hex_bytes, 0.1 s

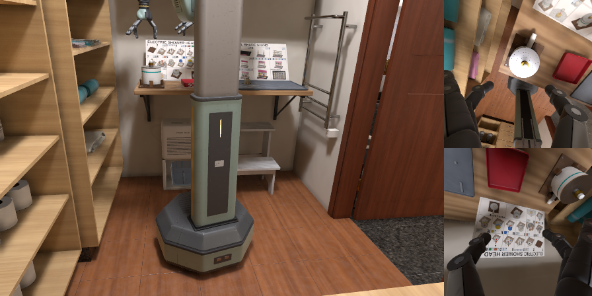R -190 42 2039, -32 88 35, -82 -8 -56, 90, tips 0 -58 145, 23 103 129, 0 50 146, -23 103 129. L -456 59 1935, 0 100 -1, 88 0 47, 91, tips 0 58 146, 23 -103 129, 0 -50 147, -23 -103 129. Base. Camera 1220, 1 37 93, 100 -4 0

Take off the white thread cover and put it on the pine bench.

80A80D85F7C772B7BF67A8008207FB8008008008007D67F98008008007D783F83D8017FA7DA6738007E1801800800800800829800800800800800800800
